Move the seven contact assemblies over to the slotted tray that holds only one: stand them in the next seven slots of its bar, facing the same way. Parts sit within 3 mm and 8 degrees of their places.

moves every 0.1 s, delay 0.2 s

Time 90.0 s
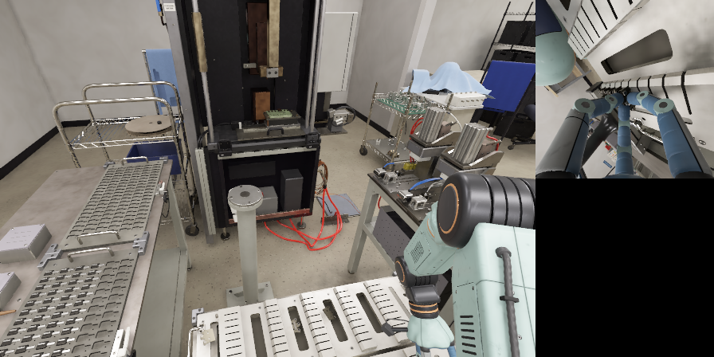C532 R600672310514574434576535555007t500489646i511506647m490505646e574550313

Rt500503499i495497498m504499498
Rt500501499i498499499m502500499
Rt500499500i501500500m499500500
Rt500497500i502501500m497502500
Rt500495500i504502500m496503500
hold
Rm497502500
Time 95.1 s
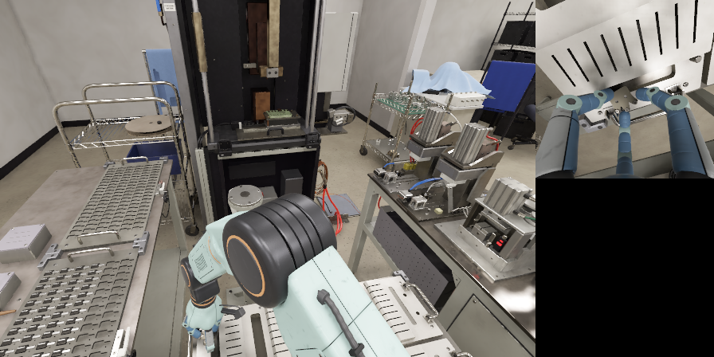C532 R460678337494599492440490421037t500473646i523513647m477513647e505552300

Rt500504500i496498500m504498500
hold
Rt500504500
Rt500504500i496497500m504497500
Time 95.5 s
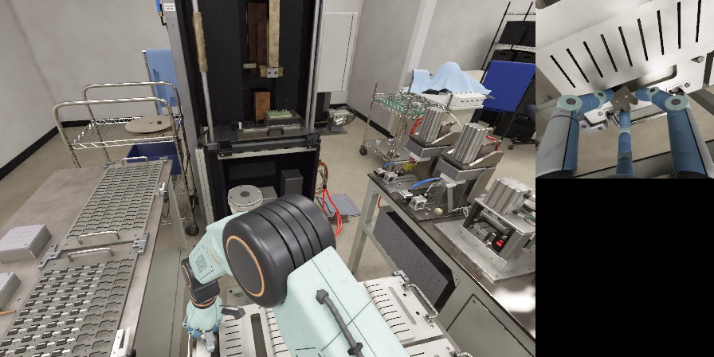C532 R460678337493599492440489421033t500476646i522513647m479512647e505552300

Rt500504500i496497500m504498500
Rt500502500i499500500m501500500
Rt500503499i495497498m505497498
Rt500505497i492496496m507496496
hold
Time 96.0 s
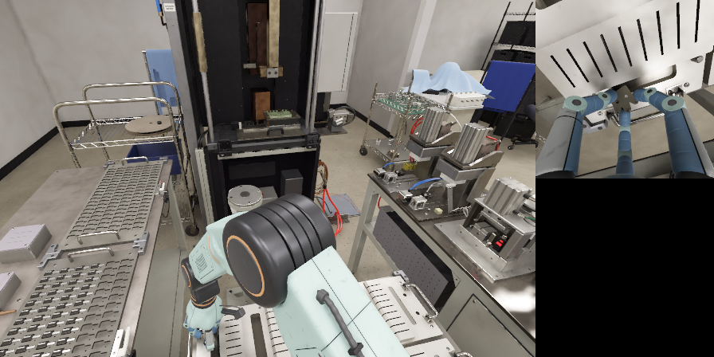C532 R460678337493599492440489421029t500479647i520511647m481512647e505552300

R500500499t500505498m507495497
R500497499i494499499
R500492500
R500488500i497502500
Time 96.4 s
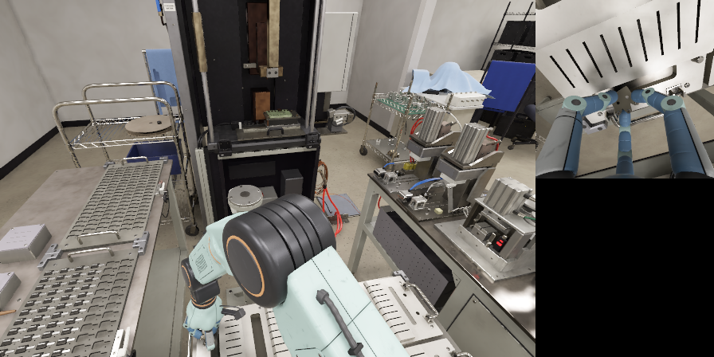C532 R460677337493599492440490421024t500480646i517508645m481512646e505552300

R500487500
R500489500
R500494500
Ri496502499m507493497
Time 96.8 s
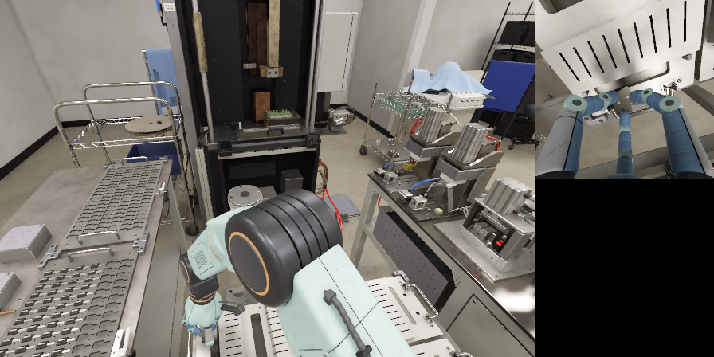C532 R460673337493599492440490421024t500481646i516508645m481512646e506549299

hold
hold
R505495501
R512491503500501500500
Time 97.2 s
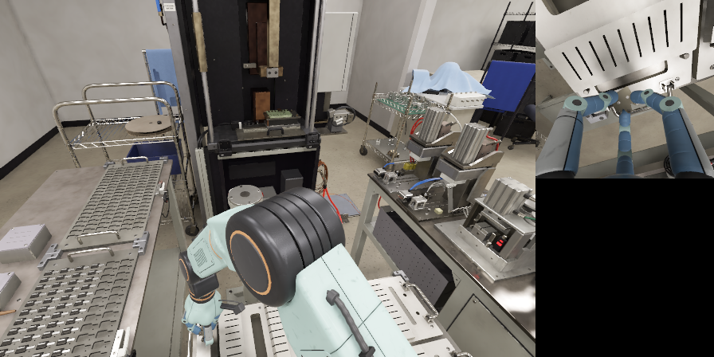C532 R460672337494599492440490421024t500481646i516509645m480511646e506549298

R522490505501503499500i497502500m507493497
R532492507502505498500
R542494509502506498500
R550496511502507497500
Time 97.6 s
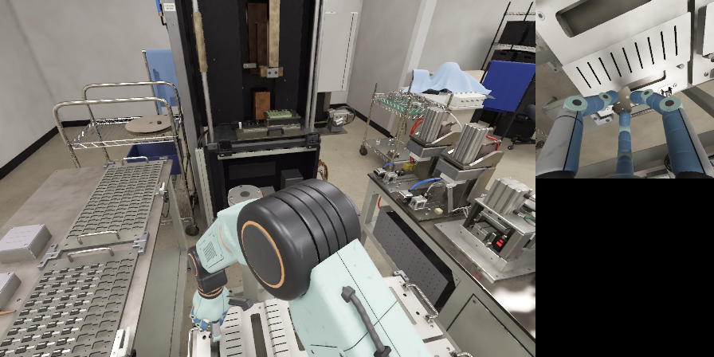C532 R472668339495600494436492424024t500480646i515510646m481511646e512544298

R552499511503507497500i497497498m507496497
R551501511503506497500
R545504509502506497500
R538507508501505498500
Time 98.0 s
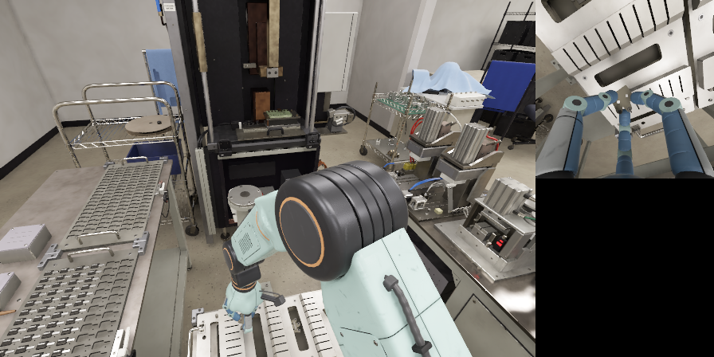C532 R494668344498600498428497430022t500480646i514507645m483511646e522539299

R529510506501504498500
R519512504
R510512502
R503510500i501501500
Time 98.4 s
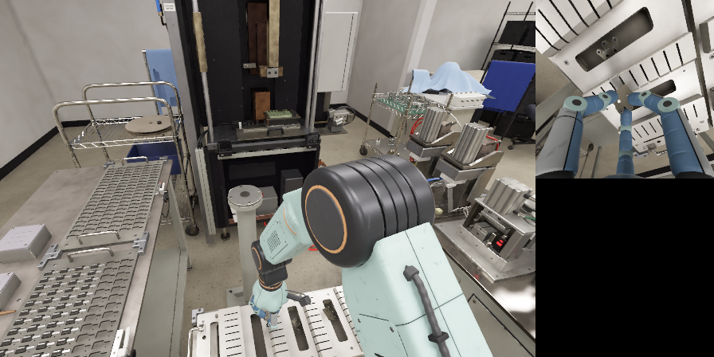C532 R505672347499600499425499434020t500480646i512506644m484512646e527539302

R500507500t500501499i503503501m502496498
Rt500496500i509506503m498500499
Rt500493501i512508505m495502501
Rt500492501i514509506m495502501
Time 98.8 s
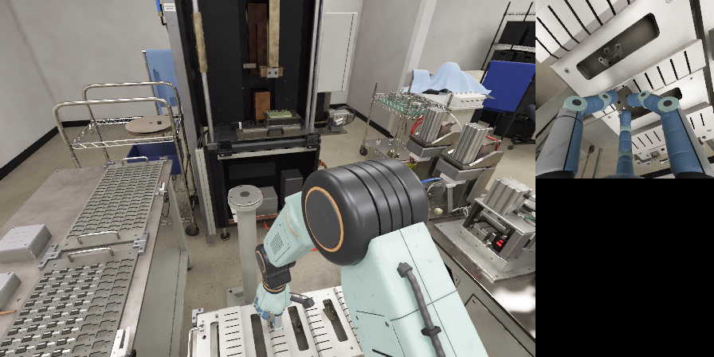C532 R505674347500600499425499434021t500480646i511505641m481512646e527541304

Rt500495501i515510506m495502501
Rt500498500i517511506
Ri517512507m499500500
R500502498i518513507
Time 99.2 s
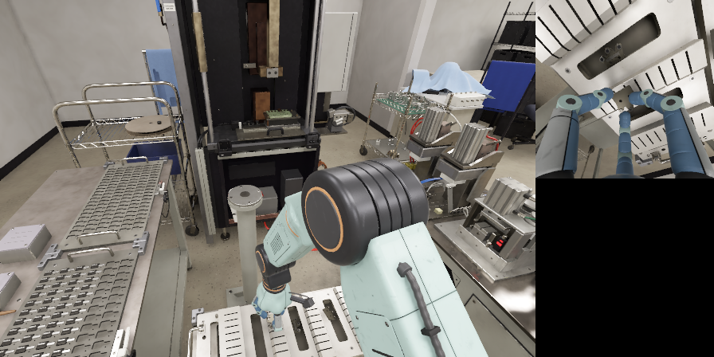C532 R505674348500600500425499434033t500472647i516508643m476514647e527541304

R500498498i517513506
R499494498t500506500i505506505m506497500
R498489500500494498500t500503499i495497498m502499499
R497488500498487497500t500504499i486491496m506497498
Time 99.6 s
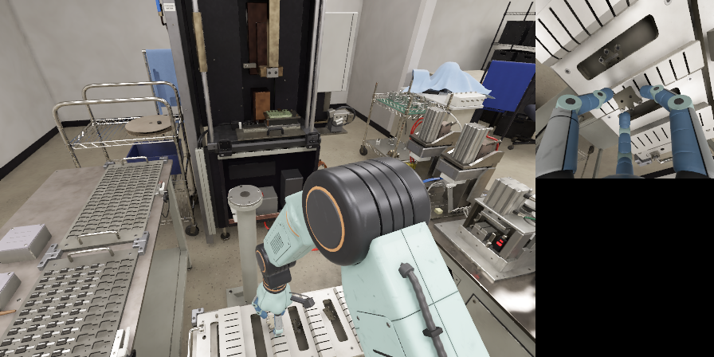C532 R505672347500600499426500433041t500475647i530518649m478513647e527540303

R495493500496479495500t500505500i488492498m505497500
R494496501495472492500t500503501i490494500m503498501
R493498500494466490500t500503501i496498501m502498501
R491499499493462489500t500504500i496498500m504498500
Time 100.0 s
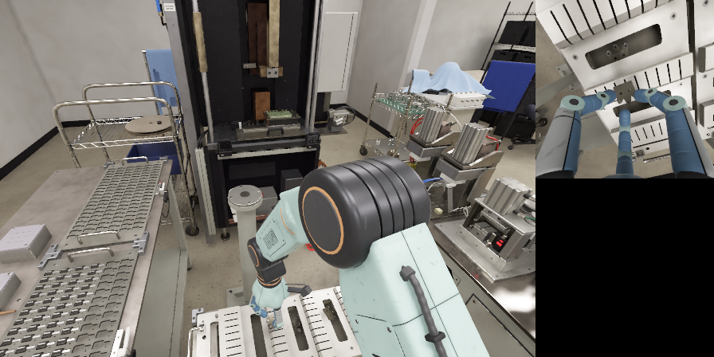C532 R504669347508600496448501415025t500479646i518510647m482510647e525540302

R491500499493462488500t500504499i496497498m505497498
R492501499493462487500t500503500i498499500m503499500
R492501498493464486500t500503499i495497498m504498498
R492501498493466487500t500499500i501500500m499501500
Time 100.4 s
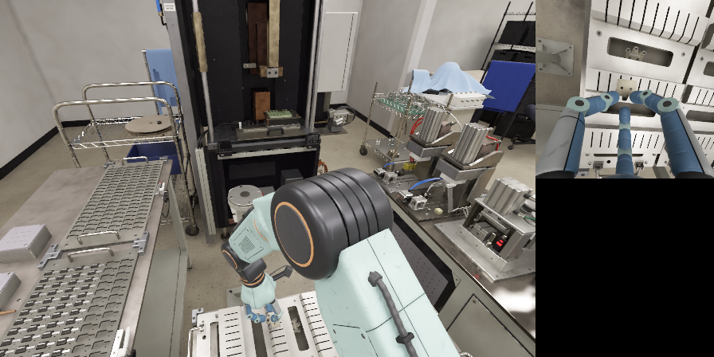C532 R501669346529596496503495400016t500483646i514508646m486508646e516545302

R493502499494471488500t500500501i501500500m499500500
R494502499495475489500t500500501
R495502499495479490500
R496502499496483492500m500500501
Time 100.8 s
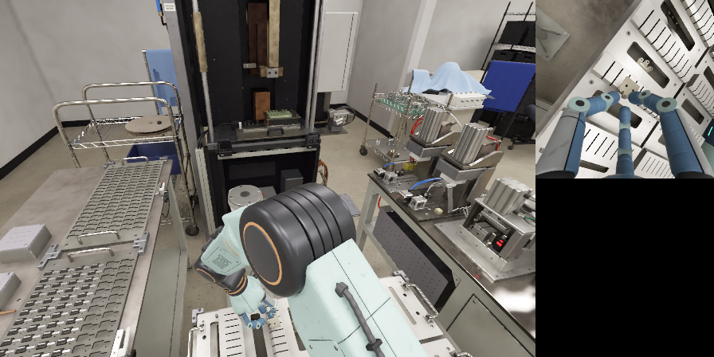C532 R498669346548588506547480414016t500484647i514508646m486508646e508550300

R498503499497488494500
R498503499498491495500
hold
hold
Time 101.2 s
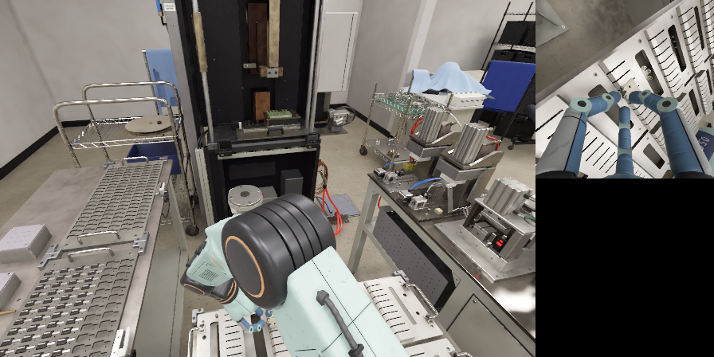C532 R497670346553584511559473424016t500484647i514508646m486508647e504552300

hold
hold
R503505498501499500500
R505508497502498500500
R506510497501498500500
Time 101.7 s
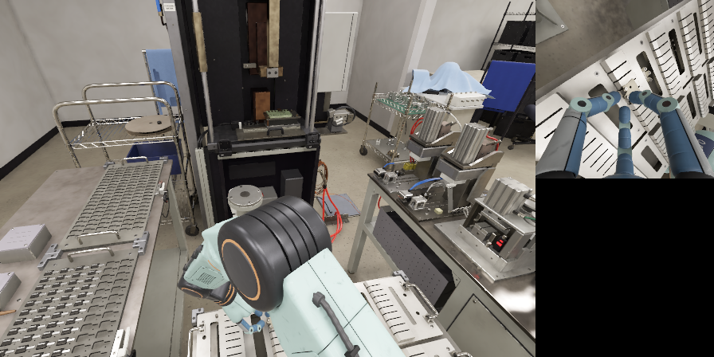C532 R498671346554583512560473425016t500484647i514508646m486508647e504553300

R506509498
R505508500500499500500
R504505501
hold
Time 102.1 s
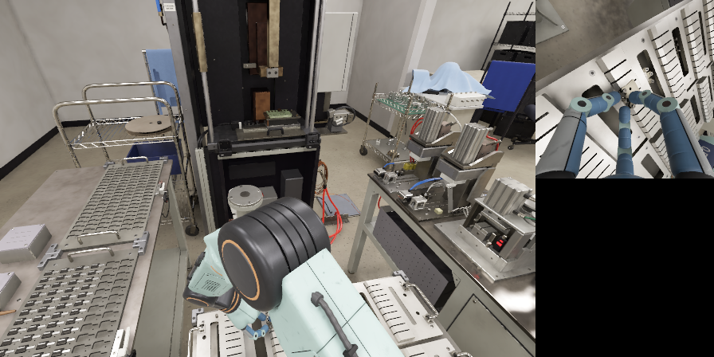C532 R500675345554583514561473426016t500484647i514508646m486508647e504554300

hold
Rt500506500i496498500m505498500
hold
Rt500506500i496498500
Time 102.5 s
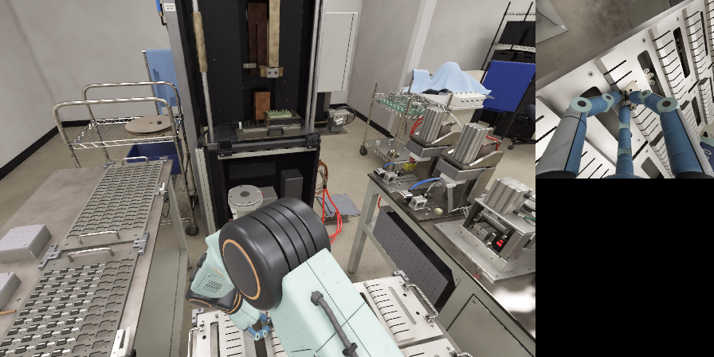C532 R501675345554583514561473426013t500487647i513507647m488507647e504554301

Rt500504500i500500499m505497500
R500501500t500501499i500500499m505497500
Rt500504497i494497497m504498497
Rt500507496i490494495m506496495
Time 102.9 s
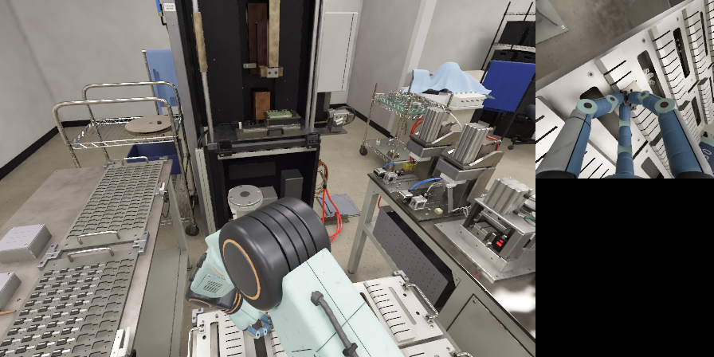C532 R500675345554583514561473426009t500489647i514508647m491506648e504554301

hold
Rt500505499i494496498m504497498
R500499500
R500496500t500504498
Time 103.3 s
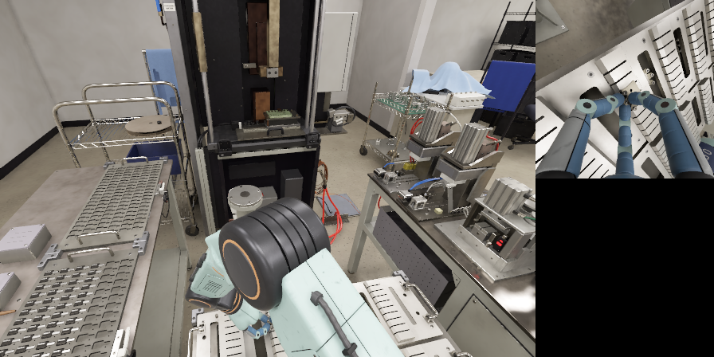C532 R501675345554583514561473426007t500490647i512508647m491505646e504554301

R500492500i493495496m505497497
R500490500
R500490500
R500491500
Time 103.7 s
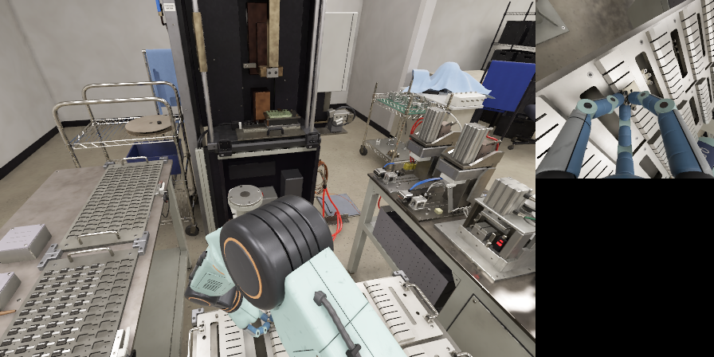C532 R501672345553583515561473426007t500490647i512507647m491505646e504552300

hold
R500498500
hold
hold
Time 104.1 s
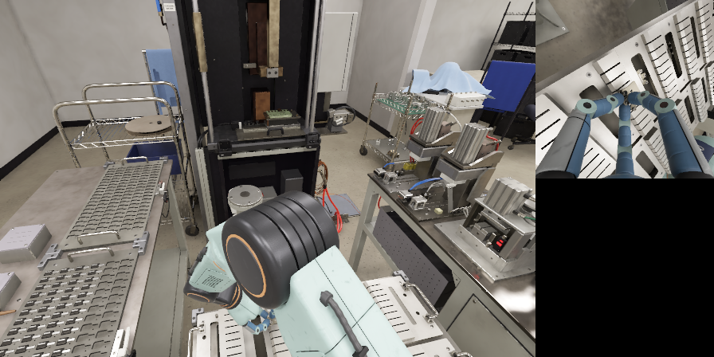C532 R501670345554583514562473426007t500490647i512507647m491505646e505550299

R505495499502506501500
R510490497505512501500
R516489495508520501500
R522490493511528502500
R528491491513535502500
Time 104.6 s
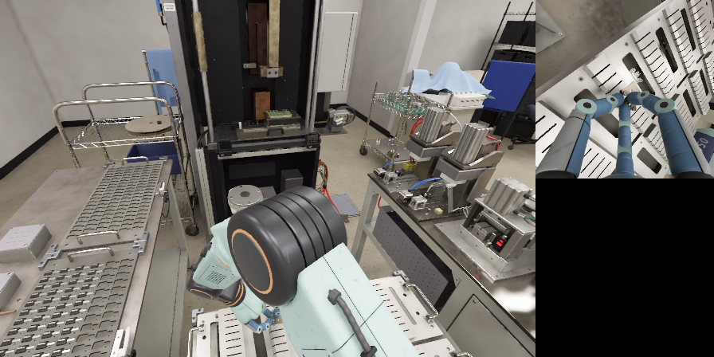C532 R505666344554583511547480414007t500490647i512507647m491505646e508547299

R532491490515539501500t500505498i494495497
R534492489516542499500m506498497
R534493490516542498500t500506497i493494496m507498497
R534494490516541497500i492494495
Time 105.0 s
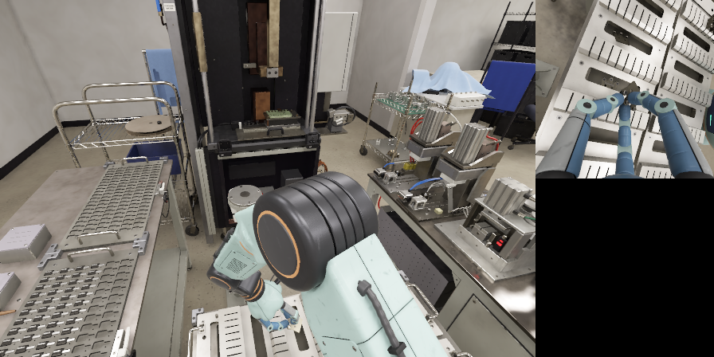C532 R518663339555584498493502400007t500490647i512507647m491505646e516542299

R533495489516541496500
R534496489516542495500m507496497
R534496490515542495500i492495496
R534496490515542494500
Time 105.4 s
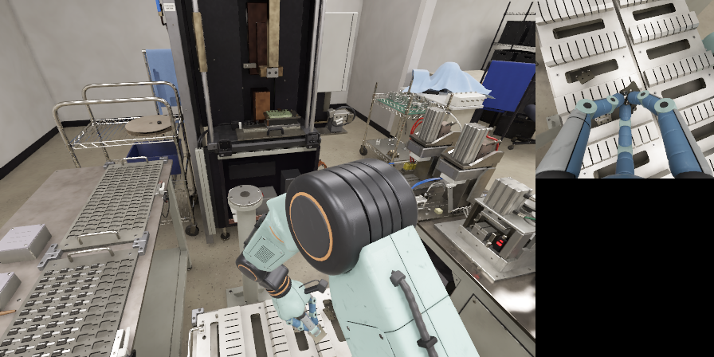C532 R535660334552583482431529433007t500491647i512507647m491506647e525539301

R534496490515542492500
R534498489514541491500
R533498489514541490500
R534497489514542489500
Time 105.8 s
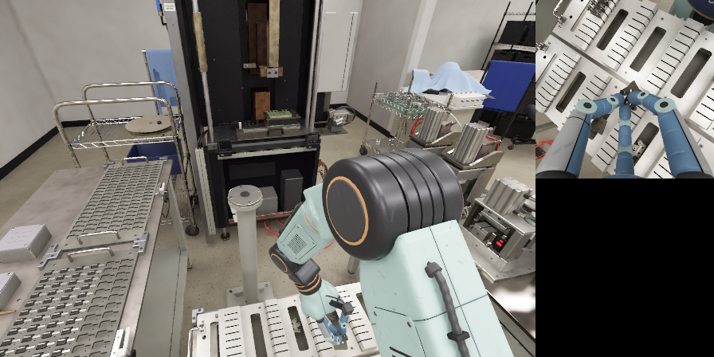C532 R548659330547584471412544486007t500491647i512507647m491506647e534536302

R534498489513542489500
R534499489511541488500
R534499490511541487500
R534499490511541486500
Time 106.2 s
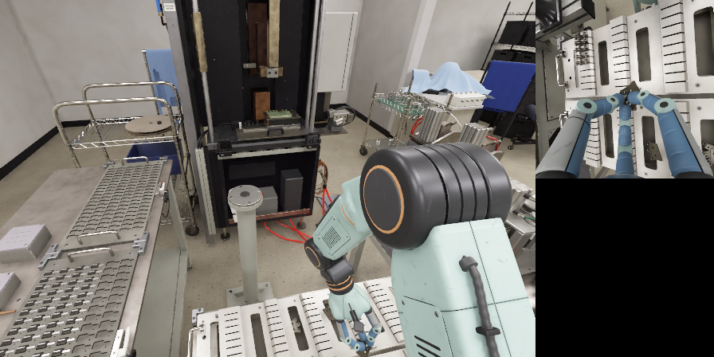C532 R565658324537583459437555555007t500491647i512507647m491506647e545534302

R534499489510541486500
R534500489509541485500
R534501489508542484500
R535502489507542484500
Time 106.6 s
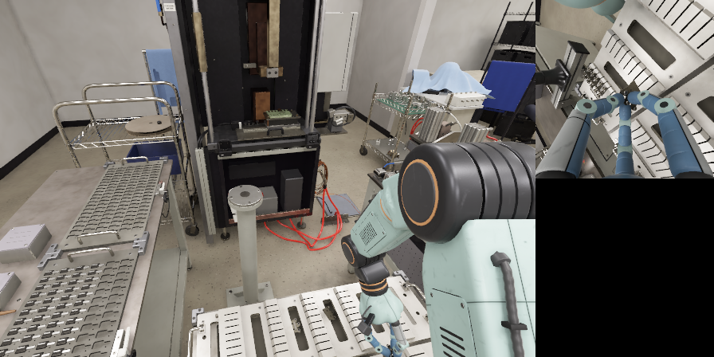C532 R578658320528583452487552584007t500491647i512507647m491506647e555534303

R534503489507540484500
R532505489505538484500t501505498i491496496m507496496
R528506490504534486500
R522510492503527489500
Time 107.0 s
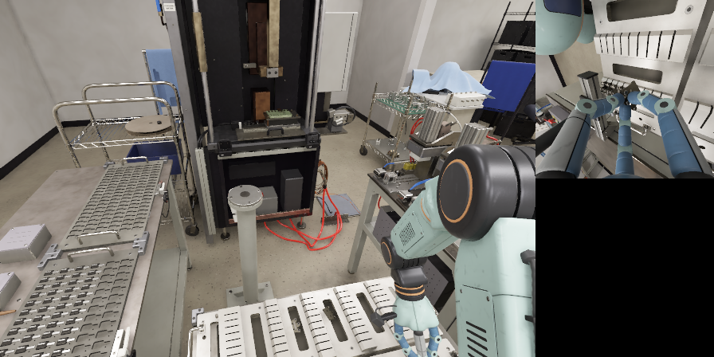C532 R593660315514583447556538574007t500490647i512507647m491506647e567536303

R516514494502519492500
R508516497501510495500
R502515498
R500508499
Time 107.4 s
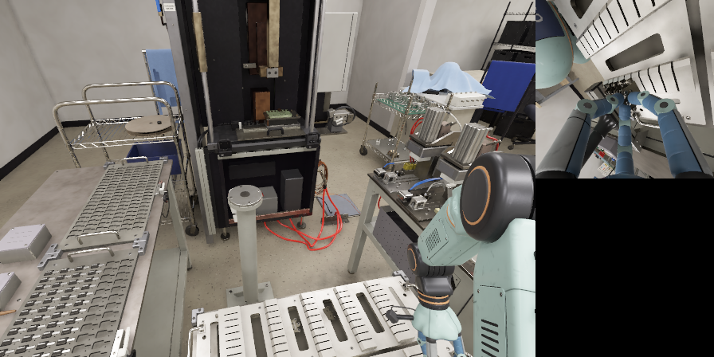C532 R599666312509584446576529558007t500490647i512507647m491505647e573540305

hold
R500500500
hold
hold
R500501500
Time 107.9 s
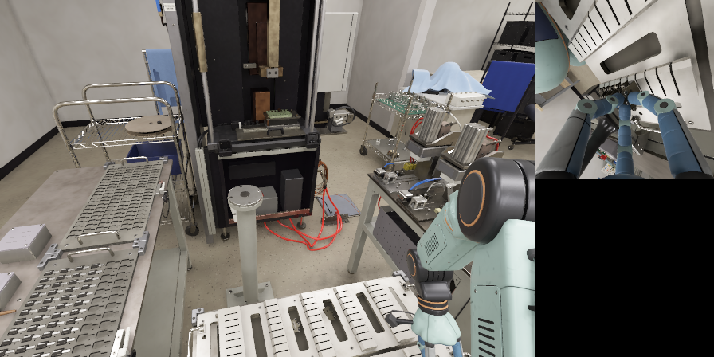C532 R599667312510584446576529559007t500490647i512507647m491505647e574541306

R500503500500500501500
R500503500
R500503500
R500502499
hold
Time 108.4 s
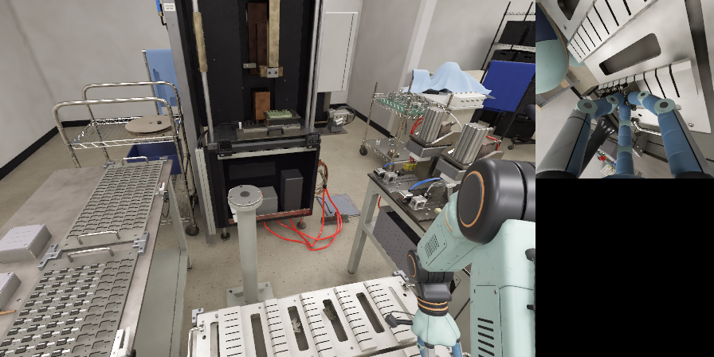C532 R599669312509584446575530559007t500490647i512507647m491505647e574542307

R501501499499500500500
R500501500496500499500
R499501502492500498500
R499502505488499498500
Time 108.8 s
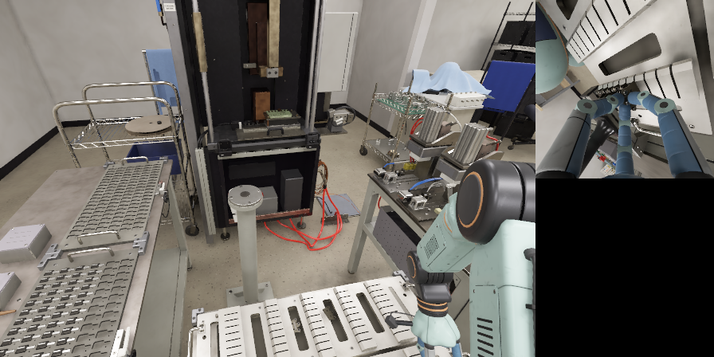C532 R599669312510582444575531558007t500490647i512507647m491505647e574543308

R499504505489499498500
R499505503492500498500
R500505502t501505498i491494495m507497496
R500506501
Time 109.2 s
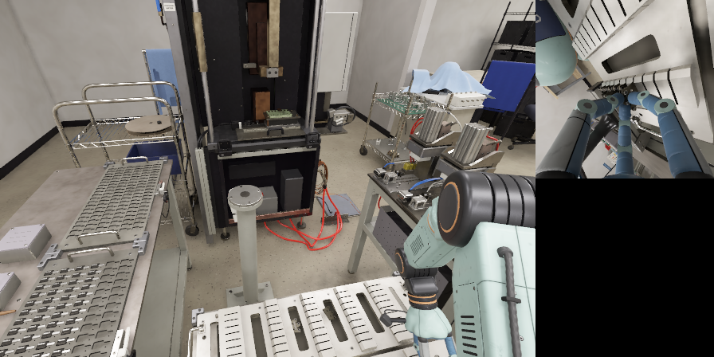C532 R599670314512573432576537553007t500490647i512507647m491505647e574551314

R500506499
hold
R500501500
hold
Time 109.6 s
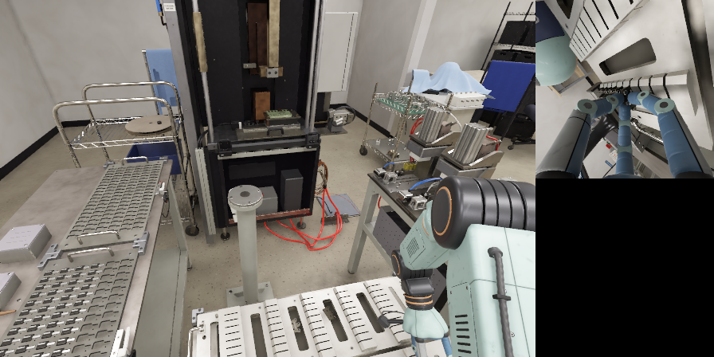C532 R599672314513572432576537553007t500490647i512507647m491505646e574553315

hold
Rt501504498i493495496m505498497
Rt500502499i497498499m502499499
Rt500499500i501500500m499500500
Rt500497500i503502500m498501500
